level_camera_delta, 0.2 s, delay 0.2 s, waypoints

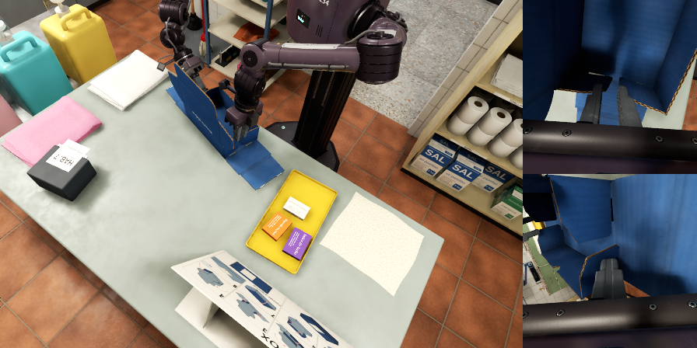R -123 849 849, 53 64 -56, -41 77 49, 0. L 7 816 647, -9 99 -9, 70 13 70, 19. Base. Camera 1749, 8 85 53, 100 -9 0

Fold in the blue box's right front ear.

R535502466500501500500 L503513497501500499503 B500500500
